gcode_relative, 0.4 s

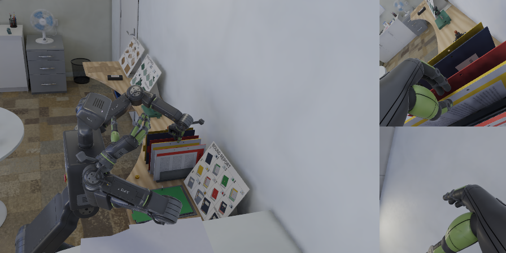R 140 -298 1511, 32 76 56, 75 -56 34, 96, tips 15 -12 123, 21 106 124, 4 106 125, -13 107 122, -28 104 102. L 545 261 1030, 0 9 -100, 2 -100 -9, 12, tips 15 -33 124, 24 -60 125, 7 -61 125, -10 -40 66, -21 -39 59. Base. Camera -91 -1352 2117, 35 80 -50, 93 -34 10

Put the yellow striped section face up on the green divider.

T2 G91 G1 X0.2 Y0.3 Z-17.3 A0.0 B0.0 C0.0 S5.9
T2 M100 (thumb) -0.1 -6.7 -1.4
T2 M100 (index) 0.5 2.3 0.0
T2 M100 (middle) -1.0 2.4 -1.2
T2 M100 (ring) -1.0 0.0 0.6
T2 M100 (little) -0.2 -1.1 0.0
